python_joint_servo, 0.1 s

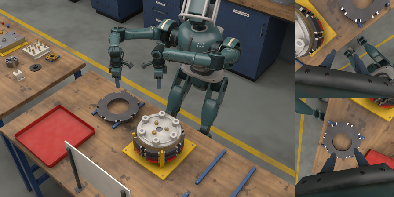R joints 102 42 -85 80 -83 105 100, 524 -251 252, -1 0 -100, 87 49 -1, 56. L joints 115 6 -97 86 -65 89 -162, 412 -47 253, 1 1 -100, -86 -50 -1, 56. Torso joints 357. Base. Camera 1654 747 1490, -60 -42 -68, -55 83 -3
right.servo_j([1.775, 0.727, -1.479, 1.400, -1.455, 1.827, 1.750])
right.gripper.move(0.056)
left.servo_j([2.010, 0.106, -1.687, 1.503, -1.141, 1.548, -2.821])
left.gripper.move(0.056)
torso.move(0.357)
base.move(0.000, 0.000, 0.000)

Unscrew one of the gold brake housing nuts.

right.servo_j([1.775, 0.725, -1.479, 1.396, -1.455, 1.827, 1.748])
base.move(0.007, 0.011, -0.006)
